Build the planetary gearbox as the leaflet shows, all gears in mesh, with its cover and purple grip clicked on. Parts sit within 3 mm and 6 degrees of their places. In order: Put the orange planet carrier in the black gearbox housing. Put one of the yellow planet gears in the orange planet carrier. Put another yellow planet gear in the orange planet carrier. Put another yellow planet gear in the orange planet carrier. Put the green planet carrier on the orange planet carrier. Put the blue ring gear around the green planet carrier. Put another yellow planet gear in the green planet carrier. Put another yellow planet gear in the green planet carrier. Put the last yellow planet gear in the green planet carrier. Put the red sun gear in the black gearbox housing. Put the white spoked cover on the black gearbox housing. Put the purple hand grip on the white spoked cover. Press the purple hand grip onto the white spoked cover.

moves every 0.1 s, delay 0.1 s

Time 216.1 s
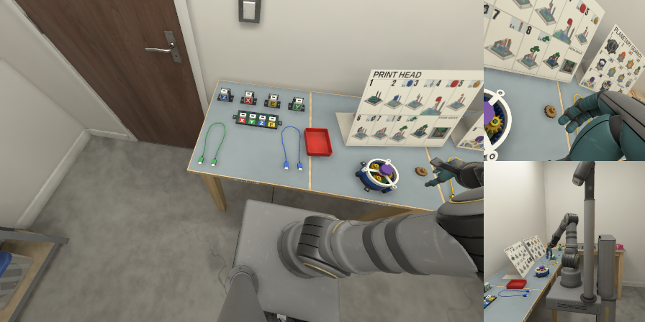C563 R643627303500600500578500563047t512509604i518570605m504569605e563544254

hold
hold
hold
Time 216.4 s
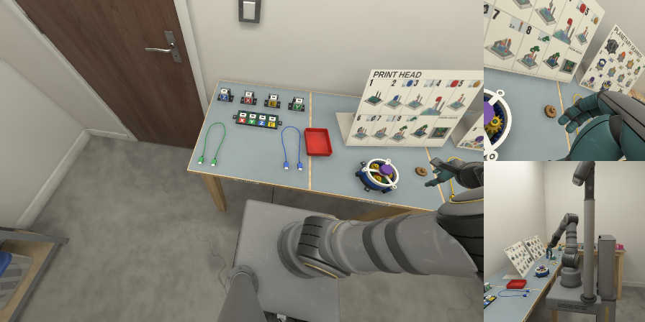C563 R643627303500600500578500563047t512509604i518570605m504569605e563544254

done
